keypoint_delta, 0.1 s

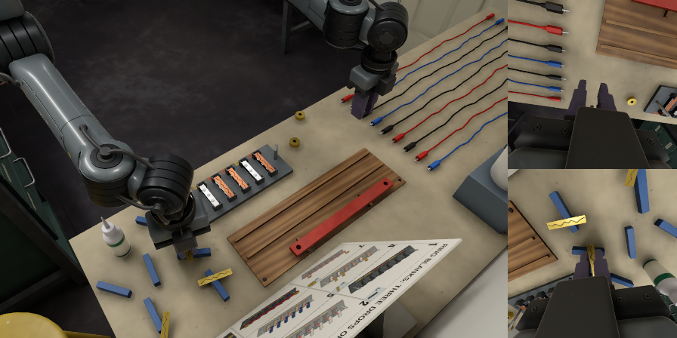R -126 651 307, 0 100 -1, -93 0 -37, 11. L 248 605 630, 0 100 0, -80 0 -60, 22. Base. Camera 710, 0 80 60, 100 0 0

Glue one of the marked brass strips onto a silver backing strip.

R527501545489500500511500503 L500500500 B500500500
